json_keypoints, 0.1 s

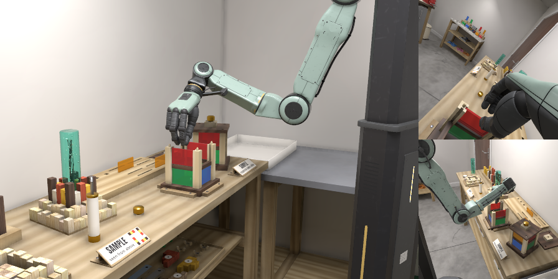R 401 386 153, -7 17 -98, -34 92 19, 15, tips 19 39 148, 30 73 150, 9 74 149, -13 49 79. Base. Camera -707 1273 467, 73 -65 -21, -67 -74 1
{"arm": {"points": [409.3, 365.1, 271.2, 407.1, 369.7, 150.0, 395.0, 402.4, 156.7], "thumb": [19.0, 38.9, 148.4], "index": [30.3, 73.4, 149.9], "middle": [8.7, 73.5, 149.4], "ring": [-13.4, 48.6, 79.4]}, "base": [0.0, 0.0, 0.000]}

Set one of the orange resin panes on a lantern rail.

{"arm": {"points": [414.6, 361.5, 304.2, 412.9, 366.2, 182.9, 404.1, 400.3, 189.7], "thumb": [18.9, 39.1, 148.4], "index": [30.3, 73.8, 149.9], "middle": [8.7, 73.9, 149.4], "ring": [-13.3, 48.7, 78.8]}}
